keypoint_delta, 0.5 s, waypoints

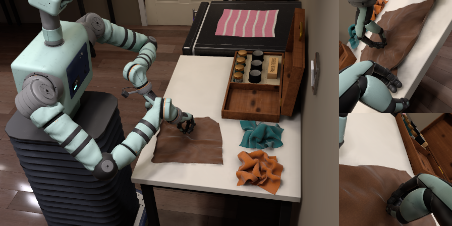R -44 1076 1221, 0 100 1, 79 -1 61, 0, tips 13 35 102, 18 45 103, 3 47 103. L -169 1071 1322, -13 99 7, -88 -15 46, 21, tips 13 -22 104, 18 -56 105, 3 -56 105. Base. Camera 1087, -6 62 78, 100 10 0

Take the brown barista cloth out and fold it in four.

R500506499494499496503499503t499496501i500502501m500502501 L500496500496500503504501499t500500500i500500500m500500500 B500500500
